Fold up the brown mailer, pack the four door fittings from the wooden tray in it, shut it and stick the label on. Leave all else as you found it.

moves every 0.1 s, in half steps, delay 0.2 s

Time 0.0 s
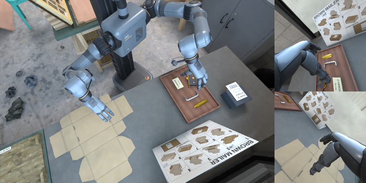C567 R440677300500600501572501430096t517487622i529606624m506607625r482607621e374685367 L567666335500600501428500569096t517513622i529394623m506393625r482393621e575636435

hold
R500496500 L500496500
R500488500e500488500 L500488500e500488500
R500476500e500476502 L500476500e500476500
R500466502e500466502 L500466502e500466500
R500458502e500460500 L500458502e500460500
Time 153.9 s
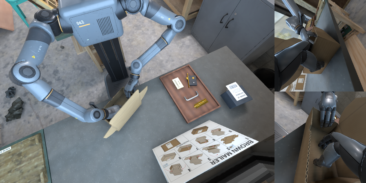C567 R452716302501600499591500542049t517514623i526579624m506581624r484580621e374610321 L479713332522587455571518568011t518463622i525435624m506436624r486437620e552646422

Lt502478491i499510497m500512495r500503499
Ri500501500 Lt502478490i500509497m500511495
Lt502477489i499510497m500512495r500503500
Rm500503503 L499492496496502501500t502475488m500513494
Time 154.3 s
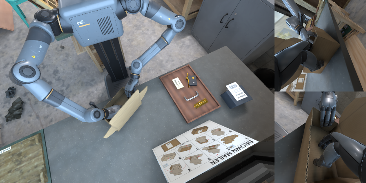C567 R452716302501600498591500542049t517514623i526578624m506580624r484580621e374610321 L479712333522586455570518569005t518461622i525440623m506440624r486438620e552646422

Ri500501501 L500490498493504504500t502474487i499511496m500513494
Ri500502501 L502490500491504506500t503472487i499512496m500514494r500504499
L502490500491506506500t503471486m500514493r500505499
L502490500491506506500t503470485i499513495m500515492
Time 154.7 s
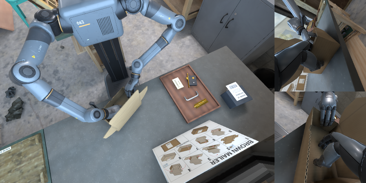C567 R452716302501600498591500542049t517514623i526579625m506580625r484580621e374610321 L479712333519585452571522567004t517461622i525441623m506441624r486439621e552646424

L502488502491506506500t503469484r500505498e501498522
L500488502491504504500e502496518
Ri500501500m500501502 L498488502t505467483i499516494m500512495e501498514
Rm500500502 Le501500514
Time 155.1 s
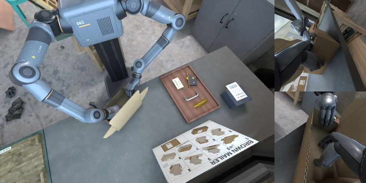C567 R452716302501600499591500542051t517514623i527581625m506582625r484580621e374610321 L480712332516584448573526564004t517462622i525441623m506442625r486440621e552646427

L497486503495504503500
Rm500499502
Ri500499499 L496488501494504501500
Rm500498502 L489492498492496483500
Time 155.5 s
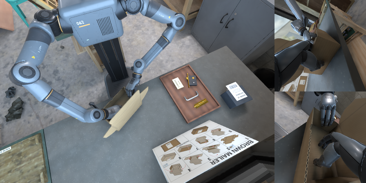C567 R452716302501600499591499542052t517514623i527581625m506583625r484580621e374610321 L480712332516584448572526564004t518462623i525442623m506442625r486440621e552646427

Ri500499500 L485500497493488465500
Ri500499500m500498502 L487508497493490469500
L491514498497494484500
L495518497501496494500
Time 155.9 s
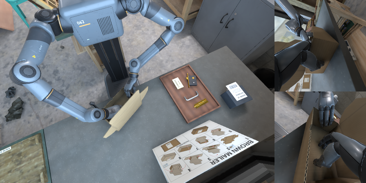C567 R452716302501600498591500542050t517513623i527579624m506580624r484580621e374610321 L479712332532579447572516568004t518462623i524443623m506442625r486440620e551649422

Ri500501501m500499503 L497522497
R487526499 L497522497502500498500
hold
hold
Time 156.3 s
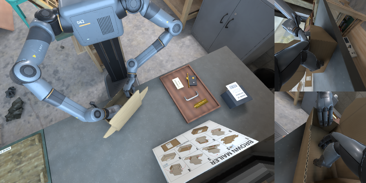C567 R452716302500600498591501541049t517513623i526579624m506580624r484580621e375610321 L479713332537577447571514569003t516462622i524443623m506442626r486440620e549651421

Ri500502500
Lt505469484i499513494m500511494r500503499
L497524495505498495500t504475489i499509496m500509495
L495528495507494492500t503481493i500506498m500507496r500502500
R489528498i500502500m500499502 L497532495509492492500t503484495i500503499m500506497r500501500
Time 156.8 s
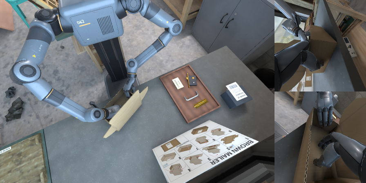C567 R452716302501600498591500541050t517513623i526579625m506580625r484580621e374610321 L479713332537577448571513569003t516462622i524443623m506442625r486440620e549651421

L497534495510492492500t503487495i500502499m500505497
Lt503488496i500501499
Ri500502500 Lt504489497m500504498
L501528496503500495500t504489497i500499500m500503499
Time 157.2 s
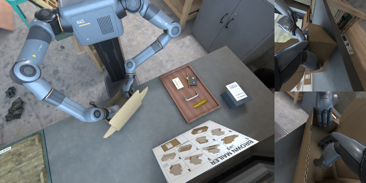C567 R452716302501600498591500541050t517513623i527580625m506580625r484580621e374611321 L478714332542578453568508573005t513464623i524443623m506443624r486441621e547653418

Lt504490498
Li500499501
Ri500502500m500499501 Lm500502499
Lt505490497
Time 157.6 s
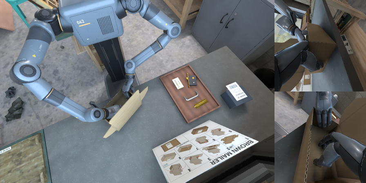C567 R452716302501600498591500541050t517513623i527580625m506580625r484580621e374611321 L478714332542578453568507573006t513465623i525442623m506443624r486441620e547654418

hold
hold
L503528497t504491498
Rm500499502 L502532498
hold
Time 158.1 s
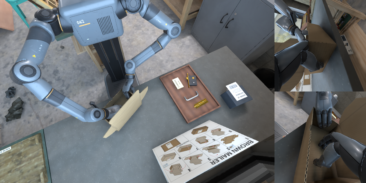C567 R452716302500600498591500541050t517513623i527580624m506581624r484580621e374611321 L478714332541578453568508573007t514465623i525442623m506443624r486441620e547654418

L503530497t503492498
L503530495t501497499m500501500
Ri500501501 L501528494t500500499m500499500
Rm500498502 L501526494t500501500i500498500m500498500r500498500
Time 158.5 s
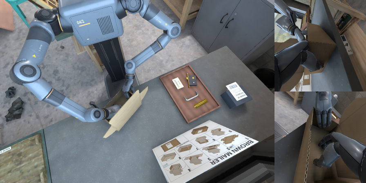C567 R452716302500600498591500541050t517513623i527580624m506581624r484580621e375611321 L478715332541579453568508573007t513466623i525442623m506443624r486441620e547654418

L503524493t501500500i500497500m500497500r500497500
L503522493499500494500t501500500i500496500m500497500r500496500
L503520493t502503499i501494500m500493500r500495500
Ri500501500 L503520493t503504500i501493501m500491501r499494500
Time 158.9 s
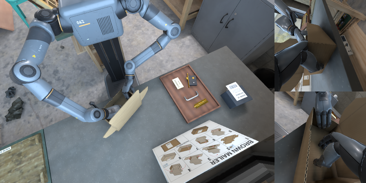C567 R452716302501600498591500541050t517513623i527580625m506581625r484580621e374610321 L477715331541579454568508573013t512470623i525440623m506442624r486440620e546654417

L501518494t504504500i500495501
L501516494t504502500r500497501
L501514496t504501500
L503504497500500498500r500499500
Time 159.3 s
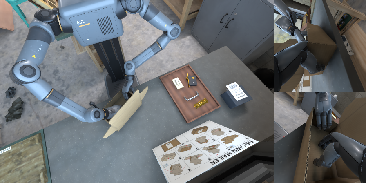C567 R452716302501600499591500541050t517513623i527580625m506581625r484580621e374610321 L477715331541578453569508572026t515475623i525433624m506433625r486434620e546654417

Rm500498501 L506492499498502500500t502499500
Ri500500499 L506484499496504501500t501498500
L506480499496504501500t499498500
L504488499t498498500
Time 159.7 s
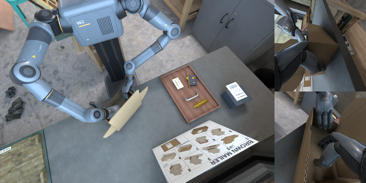C567 R452716302501600499591500541050t517513623i527580625m506581625r484580621e374610321 L477714330540578451569509572028t519477624i525432624m506432625r486432621e547654417

Ri500500501m500497502 L502498498t498499500
hold
hold
hold
